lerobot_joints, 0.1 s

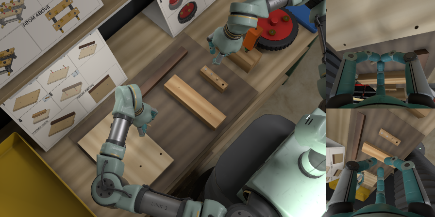R joints 105 45 -86 119 -116 110 43, 447 -171 257, 15 9 -98, -99 5 -15, 20, tips 0 -18 146, 16 9 146, -16 9 147. L joints 75 31 -79 93 -130 112 38, 500 128 73, -12 -11 -99, 96 24 -14, 4, tips 0 9 132, 9 -5 132, -9 -5 132. Torso joints 369. Base. Camera 139 399 1345, 26 -26 -93, -72 -70 0
{"right_j1.pos": 104.9, "right_j2.pos": 44.6, "right_j3.pos": -85.7, "right_j4.pos": 119.1, "right_j5.pos": -116.2, "right_j6.pos": 109.7, "right_j7.pos": 42.6, "right_grip.pos": 14, "right_thumb_x.pos": 0.0, "right_thumb_y.pos": -17.8, "right_thumb_z.pos": 146.4, "right_index_x.pos": 15.9, "right_index_y.pos": 9.1, "right_index_z.pos": 146.4, "right_middle_x.pos": -15.7, "right_middle_y.pos": 8.9, "right_middle_z.pos": 146.6, "left_j1.pos": 75.2, "left_j2.pos": 31.2, "left_j3.pos": -78.5, "left_j4.pos": 92.9, "left_j5.pos": -130.1, "left_j6.pos": 112.0, "left_j7.pos": 38.3, "left_grip.pos": 3, "left_thumb_x.pos": 0.0, "left_thumb_y.pos": 8.9, "left_thumb_z.pos": 131.8, "left_index_x.pos": 9.3, "left_index_y.pos": -5.0, "left_index_z.pos": 132.1, "left_middle_x.pos": -9.3, "left_middle_y.pos": -5.1, "left_middle_z.pos": 132.2, "t1.pos": 368.6, "forward.pos": 0.0, "left.pos": 0.0, "turn_left.pos": 0.0}

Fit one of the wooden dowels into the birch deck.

{"right_j1.pos": 97.0, "right_j2.pos": 44.3, "right_j3.pos": -83.6, "right_j4.pos": 127.5, "right_j5.pos": -122.2, "right_j6.pos": 95.8, "right_j7.pos": 38.7, "right_grip.pos": 14, "right_thumb_x.pos": 0.0, "right_thumb_y.pos": -17.7, "right_thumb_z.pos": 146.4, "right_index_x.pos": 15.7, "right_index_y.pos": 9.1, "right_index_z.pos": 146.4, "right_middle_x.pos": -15.5, "right_middle_y.pos": 8.7, "right_middle_z.pos": 146.6, "left_j1.pos": 67.8, "left_j2.pos": 30.4, "left_j3.pos": -69.2, "left_j4.pos": 90.3, "left_j5.pos": -127.5, "left_j6.pos": 112.9, "left_j7.pos": 53.6, "left_grip.pos": 0, "left_thumb_x.pos": 0.0, "left_thumb_y.pos": 7.5, "left_thumb_z.pos": 130.5, "left_index_x.pos": 5.2, "left_index_y.pos": -3.0, "left_index_z.pos": 129.4, "left_middle_x.pos": -4.4, "left_middle_y.pos": -3.9, "left_middle_z.pos": 129.2, "t1.pos": 367.6, "forward.pos": 0.0, "left.pos": -0.1, "turn_left.pos": 0.0}
